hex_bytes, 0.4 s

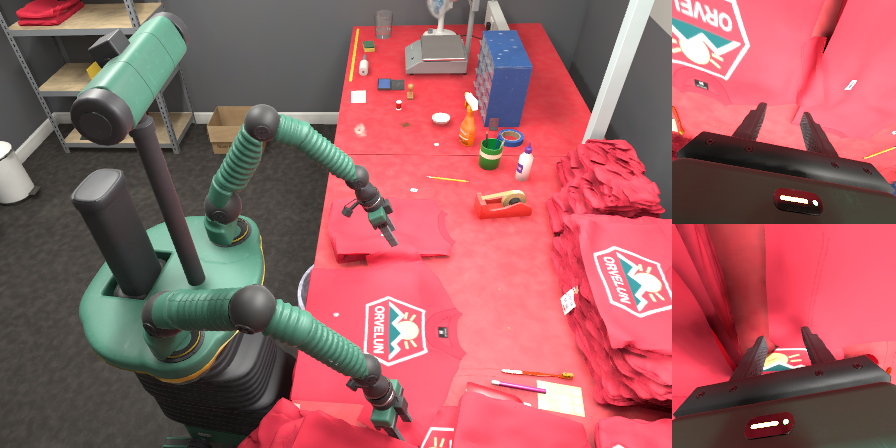R 107 1234 562, 35 93 -11, 29 0 96, 55. L 122 1094 1126, 41 91 1, -4 0 100, 55. Base. Camera 1275, -4 68 74, 100 5 0

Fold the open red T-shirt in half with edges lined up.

8298079118008008007F28008008008008008007ED800800800
